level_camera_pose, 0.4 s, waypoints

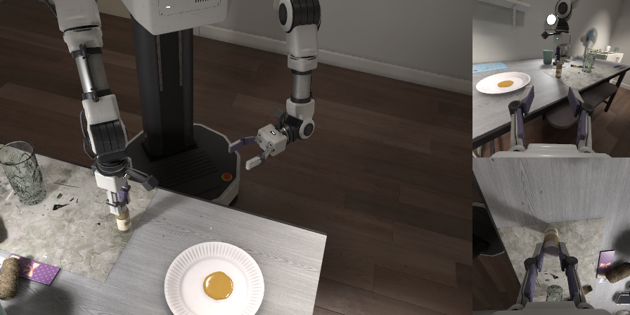R -220 833 658, 0 100 0, -35 0 -94, 26. L 69 822 826, -78 0 -62, -62 -1 78, 62. Camera 939, 5 71 71, 100 -7 0
R445708414500600500465500406026 L517705456422500438438499578062

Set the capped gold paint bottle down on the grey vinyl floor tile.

R445709414500600500465500406000
